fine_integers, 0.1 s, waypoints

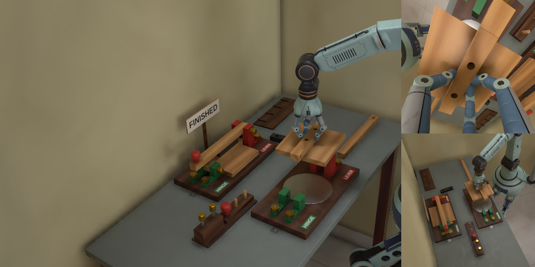R 341 -72 222, -1 0 -100, 83 -56 -1, 20, tips 0 -32 147, 10 8 142, -6 8 143. Base. Camera 517 1391 1150, 11 -85 -52, -99 -7 -9
34114,-7233,22202,-27725,-14730,209,2015,0,-3154,14691,982,793,14245,-552,843,14291,0,0,0

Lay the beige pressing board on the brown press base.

35413,-2596,18583,-27639,-14695,124,526,0,-405,13491,1152,-709,13905,-554,-1151,13687,-3,36,-2
